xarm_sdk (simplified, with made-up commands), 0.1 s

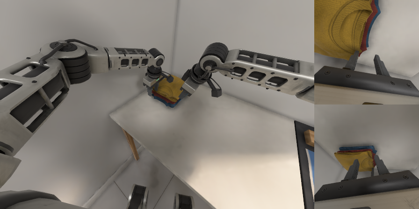R 521 -47 137, 38 21 -90, -84 48 -25, 46. L 597 119 64, 18 11 -98, -86 49 -10, 46. Base. Camera 120 14 437, 70 12 -70, 17 -99 0
right.set_servo_cartesian([520.6, -47.0, 137.0, -164.6, 21.1, -114.4])
right.set_gripper_position(356)
left.set_servo_cartesian([597.3, 119.3, 64.3, -174.2, 10.5, -118.8])
left.set_gripper_position(352)
base.move(0.0, 0.0, 0.0)

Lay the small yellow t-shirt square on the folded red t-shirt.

right.set_servo_cartesian([520.5, -47.0, 136.9, -164.7, 21.1, -114.4])
left.set_servo_cartesian([593.0, 120.6, 64.3, -174.2, 10.5, -118.7])
base.move(-0.1, 0.0, 0.0)
